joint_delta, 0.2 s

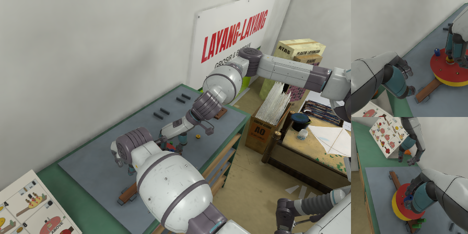R joints 115 13 -91 98 55 -71 65, 716 221 994, 0 0 -100, 90 43 0, 14, tips 22 40 153, 33 73 154, 8 75 154. L joints 107 61 -78 88 85 -57 0, 833 374 1002, -1 0 -100, -89 45 1, 34, tips 21 -31 153, 34 -85 154, 9 -86 154. Torso joints 442. Base. Camera 499 808 1677, 27 -73 -63, -92 -39 7

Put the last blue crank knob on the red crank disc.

R497500499500496502501487t501507498i500496499m500495498 L500500500500500500500499t500500500m500500500 B500500500
